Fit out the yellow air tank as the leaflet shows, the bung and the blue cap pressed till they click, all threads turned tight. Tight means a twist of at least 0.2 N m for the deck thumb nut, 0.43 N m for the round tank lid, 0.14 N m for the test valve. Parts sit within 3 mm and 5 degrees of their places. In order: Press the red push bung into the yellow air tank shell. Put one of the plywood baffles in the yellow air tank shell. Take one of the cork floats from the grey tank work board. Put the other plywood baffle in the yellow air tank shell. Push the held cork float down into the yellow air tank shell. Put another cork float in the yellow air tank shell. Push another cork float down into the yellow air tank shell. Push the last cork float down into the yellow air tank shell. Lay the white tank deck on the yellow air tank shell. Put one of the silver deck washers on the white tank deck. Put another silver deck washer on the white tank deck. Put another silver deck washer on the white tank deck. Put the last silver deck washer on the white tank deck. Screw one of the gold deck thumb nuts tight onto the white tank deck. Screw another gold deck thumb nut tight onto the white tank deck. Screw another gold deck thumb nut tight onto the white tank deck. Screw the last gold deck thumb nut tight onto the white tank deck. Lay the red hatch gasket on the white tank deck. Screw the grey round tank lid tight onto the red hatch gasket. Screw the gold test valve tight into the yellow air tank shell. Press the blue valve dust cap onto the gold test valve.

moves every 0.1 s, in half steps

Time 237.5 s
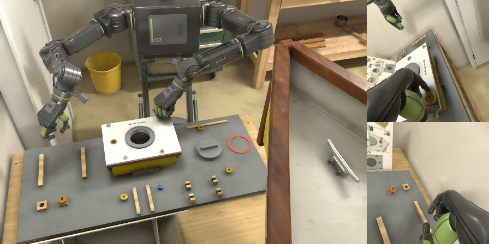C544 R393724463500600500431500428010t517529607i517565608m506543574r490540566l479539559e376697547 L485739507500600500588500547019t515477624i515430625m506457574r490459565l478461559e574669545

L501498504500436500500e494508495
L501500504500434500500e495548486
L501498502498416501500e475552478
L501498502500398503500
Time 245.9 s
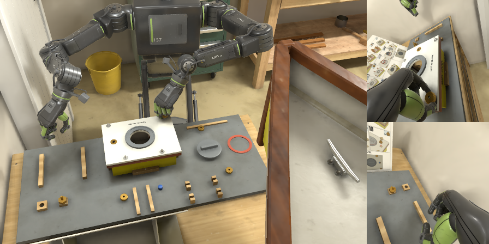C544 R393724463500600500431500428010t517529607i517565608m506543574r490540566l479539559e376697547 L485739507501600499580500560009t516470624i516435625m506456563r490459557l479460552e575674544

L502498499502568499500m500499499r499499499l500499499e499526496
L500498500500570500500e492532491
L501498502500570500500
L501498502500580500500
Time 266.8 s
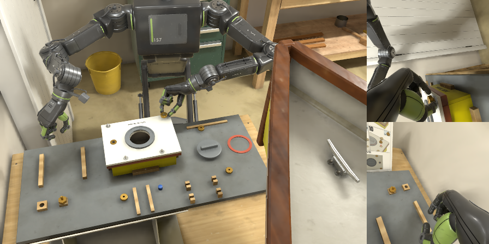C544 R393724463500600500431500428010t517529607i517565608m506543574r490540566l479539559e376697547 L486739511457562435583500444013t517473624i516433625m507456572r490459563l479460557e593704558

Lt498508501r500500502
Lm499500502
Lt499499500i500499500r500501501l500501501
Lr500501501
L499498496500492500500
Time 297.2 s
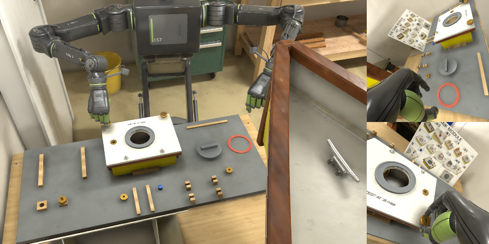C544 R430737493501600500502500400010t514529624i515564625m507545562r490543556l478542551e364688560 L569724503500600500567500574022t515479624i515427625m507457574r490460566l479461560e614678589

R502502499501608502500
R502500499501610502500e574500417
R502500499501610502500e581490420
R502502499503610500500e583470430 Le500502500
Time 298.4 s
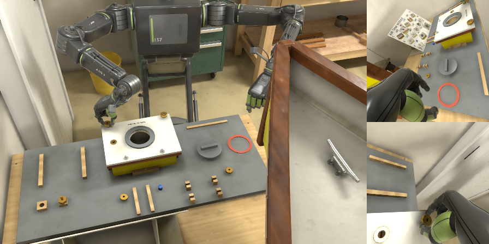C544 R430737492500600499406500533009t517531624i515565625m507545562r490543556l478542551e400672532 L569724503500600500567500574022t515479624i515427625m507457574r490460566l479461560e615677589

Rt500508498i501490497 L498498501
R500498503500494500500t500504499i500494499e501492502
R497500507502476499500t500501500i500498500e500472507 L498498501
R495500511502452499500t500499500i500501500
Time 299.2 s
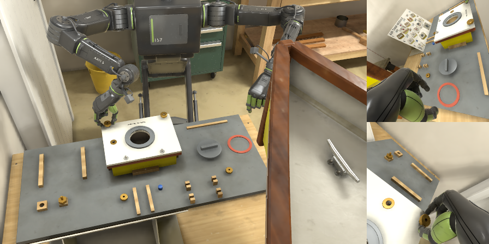C544 R429738493500600501408500460015t517527624i516569625m507545562r490543556l478542551e390665539 L570724503500600500567500574022t515479624i515427625m507457574r490460566l479461560e614678589

R497496500499388498500t499500499
R497498500499388498500
R497498500499390498500e419524573
R497498500499390498500t500499500m500500501r500500501l500500501
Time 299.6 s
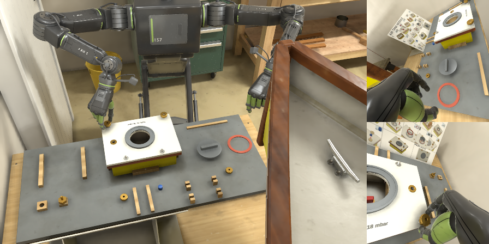C544 R429738493500600501468501405015t516527623i515569625m507545562r490543556l478542551e373669553 L569724503500600500567500574022t515479624i515427625m507457574r490460566l479461560e614677589

R499496498499402498500m500500502r500499501l500499501
R499498498499412498500t499498501i500501500m500499506r500499502l500500503e464518547
R499496498499420498500m500500506r500498506l501499503
R499496498499426498500m500500506l502497504
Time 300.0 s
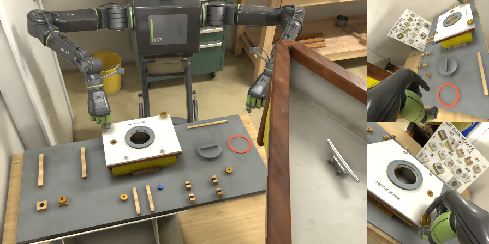C544 R430738493499600501536501407017t516525624i515570625m507544568r490541559l478541554e364673564 L569724503500600500567500574022t515479624i515427625m507457574r490460566l479461560e614678589

R499496498499432498500t500499500m500500502l501497504
R499498498499430498500t500499500m500500502r500500502l500499504e494530499
R502498499499428498500m499500502r500500502e498550490
R501500502499426498500r500500502e507550478
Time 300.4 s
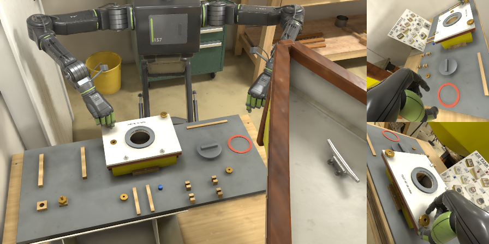C544 R430737492500600500577500437018t515524624i515570625m506544571r490540564l478539559e363679563 L569724503500600500567500574022t515479624i515427625m507457574r490460566l479461560e614677589

R501498502500420500500m500500502r500500502l501500501e516550467
R501498502500406500500m500500502
R502500503500394500500
R504498502499392498500
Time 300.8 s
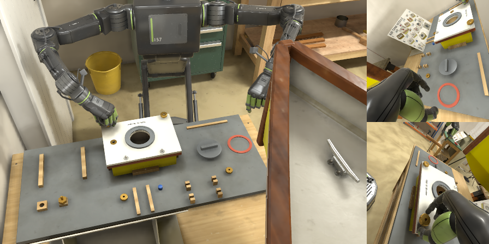C544 R430738492500600501600500500018t515524624i515570625m506544573r490540566l479539560e369687553 L569724503500600500567500574022t515479624i515427625m507457574r490460566l479461560e614677589

R502496503499400498500t500505500i500496500m500500501
R501496504498418501500
R500496503500442503500i500495500e546494458
R500498503500466503500t500499500i500495500
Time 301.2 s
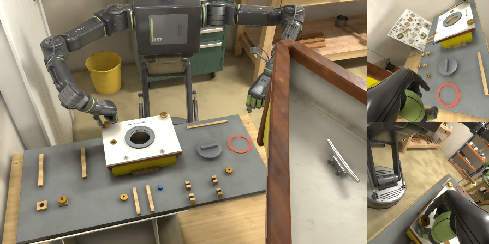C544 R430737493501600501582499557014t516527625i515566625m506544574r490540566l479539560e381688542 L569724503500600500567500574022t515479624i515427625m507457574r490460566l479461560e614677589

R501498502500490503500t499499500i500495500
R500498500500520503500i500495500
R497498500498550501500t500503500i500499500
R496498501500580500500t500507498i500495498m500500499r500500499l500500499e442498553
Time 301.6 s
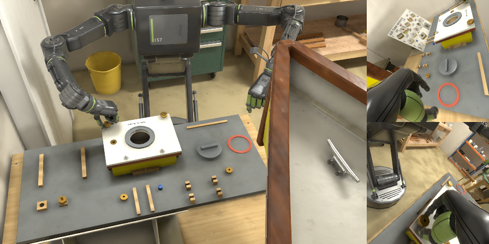C544 R431737493500600500588500547013t515525625i515563626m506544574r490540566l479539560e379688544 L570724503500600500567500574022t515479624i515427625m507457574r490460566l479461560e614677589

R496498501500600500500t501509498i501492497m500500497r500500497l500500497
R496498501500606500500t501509498i501491497l501500497
R494498502500604500500t503510498i502490497m500500497r500500497e449486567
R495498503499594498500t503511497i502488496m500500497r500500497l501501497
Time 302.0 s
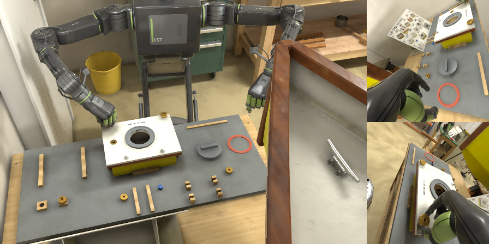C544 R430738492500600501596501473010t513528624i515562625m506544571r490540562l479539557e366686558 L569724503500600500567500574022t515479624i515427625m507457574r490460566l479461560e614677589

R498496504499584498500m500500497
R498498504500580500500m500500497r500500497l500500498
R499498506500578500500t504511497m500500497r500501497l500500498
R499498506498576501500
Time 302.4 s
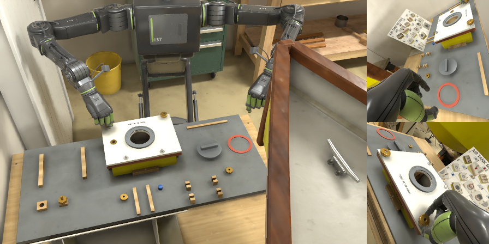C544 R429738492500600501564501423010t513529624i516562625m506544567r490540559l479540554e362684565 L569724503500600500567500574022t515479624i515427625m507457574r490460566l479461560e614677589

R499498506498578501500m500500497r500501498l500501498
R500496503500584500500
R500496503500590500500m500500497r500501499l500501499
R502498503498596501500e539488444
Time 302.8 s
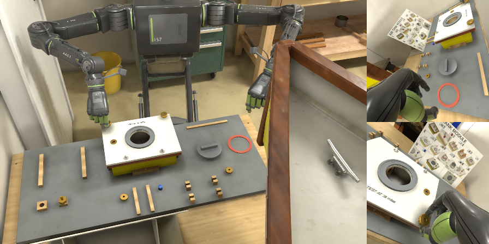C544 R429738493501600501508501400010t514529624i516562625m507544564r490542557l478541552e364684561 L569724503500600500567500574022t515479624i515427625m507457574r490460566l479461560e614677589

R502498503500604503500
R502496503501608502500m500501499r499501499l500501499
R502496503501612502500
R504498502500610503500e582490426
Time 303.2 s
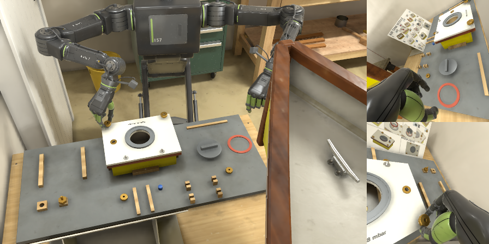C544 R429738493501600501443502418010t514528624i515562625m507545563r490542556l478542551e376683546 L569724503500600500567500574022t515479624i515427625m507457574r490460566l479461560e614678589

R504498502500612503500e586464435
R504496502500612503500e586444448
R503496500501610502500e586434459
R503496500501596502500t506511498i502489497e574442473
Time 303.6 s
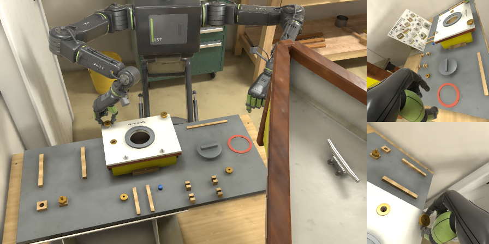C544 R429738494501600501400501497010t513528624i515562625m507545562r489543556l478542551e394673535 L569724503500600500567500574022t515479624i515427625m507457574r490460566l479461560e614677589

R502496499500574503500e556460483
R499496498498546501500e535474490
R499496498
hold
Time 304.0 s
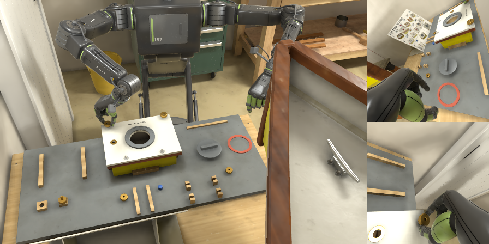C544 R430738494500600501405500533010t515529624i516563625m507545562r489543556l478542551e401667533 L570724503500600500567500574022t515479624i515427625m507457574r490460566l479461560e614677589

Rt503510498i502487496
Rt502508498i501489497
R496496498500482500500t501504499i500495499
R496498498500460500500t500499500i500501500
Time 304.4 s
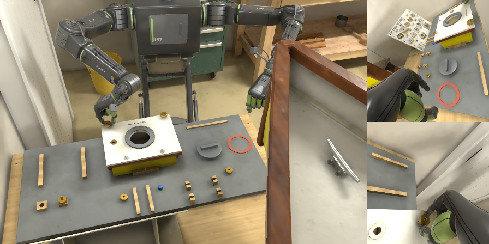C544 R430738494500600501403500524011t515528624i515563626m507545562r489543556l478542551e401666533 L570724503500600500567500574022t515479624i515427625m507457574r490460566l479461560e614677589

R497498500497434500500t500497500i500503500
R497498500497410500500t500496500i500504500e461480527
R496498501500396500500t500496500i500503500
R494496502500390500500t500498500i500503500m500500501
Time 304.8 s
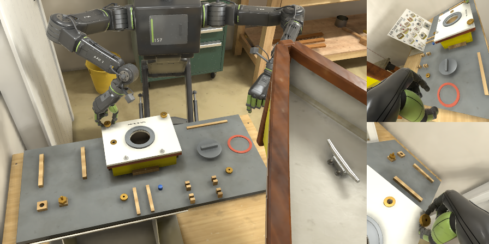C544 R430738493500600501410501457017t515524624i515568626m507545562r489543556l478542551e392663539 L570724503500600500567500574022t515479624i515427625m507457574r490460566l479461560e614678589

R496496501500388500500m500499505r501498503l500499501e421498555
R498500501500388500500m500499506r500498506l501498505e414520562
R500500500499388498500i500501500m500500506r500499505l501499504
R497500500499388498500m500500503l501499506
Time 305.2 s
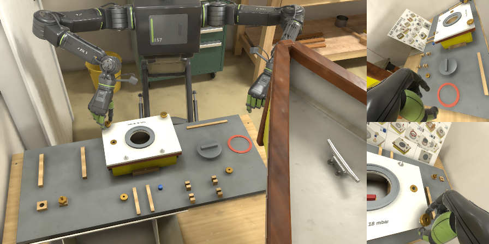C544 R430738493500600501472501404018t515524624i515570626m507544569r490541561l478540555e374667552 L569724503500600500567500574022t515479624i515427625m507457574r490460566l479461560e614678589

R497496500499398498500m500500502r500500502
R497498500499410498500m500500502r500500502l501499503
R499498498499418498500r500500502l500500502e472514537
R499498498499424498500m500500502r500500502l500500501
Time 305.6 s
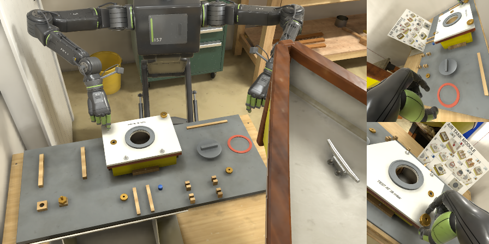C544 R430738493499600501538501408019t515524624i515570626m507544571r490541564l479539559e364672563 L569724503500600500567500574022t515479624i515427625m507457574r490460566l479461560e614677589

R499496498499430498500m500500502r500500502
R500498500500432497500e492532503
R500498500500430500500m500500502e497544492
R500500500500426500500e507546478
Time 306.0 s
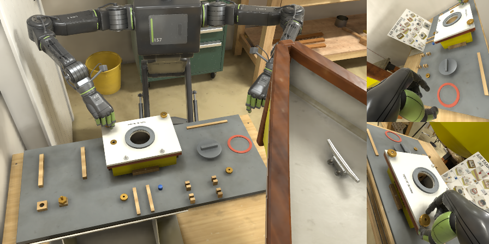C544 R430738492500600501579501439018t515524624i515570626m507544574r490541565l478539559e363678564 L569724503500600500567500574022t515479624i515427625m507457574r490460566l479461560e614678589

R501498502499424498500e512548472
R502498503500412500500e525550456
R502500503500396500500
R504498502499392498500
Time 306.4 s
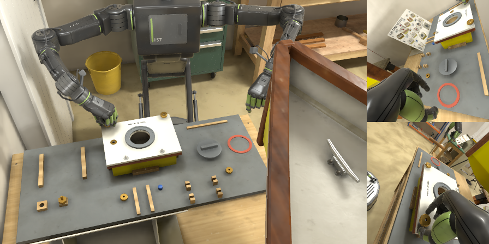C544 R430738493500600501600500504018t515524624i515570626m507544574r490541565l478539559e368688554 L569724503500600500567500574022t515479624i515427625m507457574r490460566l479461560e614677589

R503496500499396498500t500503500i500495500
R502496503500410500500t500504500i500494500
R501498504500434503500t500504500i500494500e550494456
R500498503500460503500t500499500i500494500
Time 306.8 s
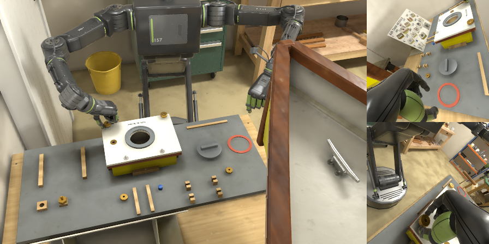C544 R430738493501600500581499559013t515526624i515564626m507544574r490541565l478539559e380689542 L569724503500600500567500574022t515479624i515427625m507457574r490460566l479461560e614678589

R500498503500482503500i501494500
R498498501500512503500t500501500i500497499
R497498500500540500500t501507499i501494498m500500499
R496498501500572500500t501511498i502490497m500500497r500500497l501500497
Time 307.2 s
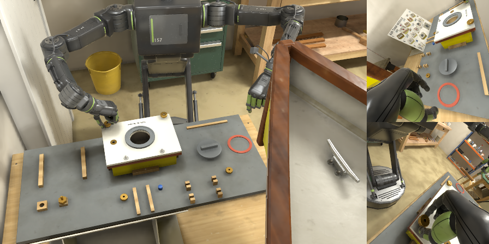C544 R431738492500600501590500544012t515526624i515562626m507544574r490541565l478539559e380689543 L570724503500600500567500574022t515479624i515427625m507457574r490460566l479461560e614678589

R496498501500596500500t501512497i502488496e434494563
R494498502500606500500t502512497i502487496m500500497r500500497
R494498502500606500500t503512497m500500497r500500497l501500498
R497498502500598500500m500500497l500500498
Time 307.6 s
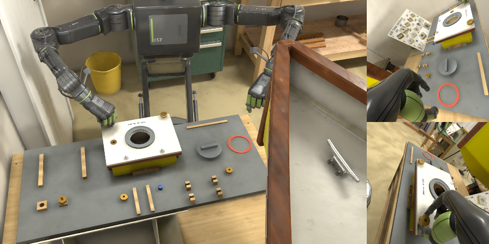C544 R430738492500600501595501470010t514528624i516562626m507544569r490541561l479539556e367687557 L569724503500600500567500574022t515479624i515427625m507457574r490460566l479461560e614678589

R497498502499590498500m500500497r500500497l500500498e470482548
R497498502497584500500m500500497r500501497l500500498
R498498504500580500500
R499500506500580500500m500500497r500501498l500501498
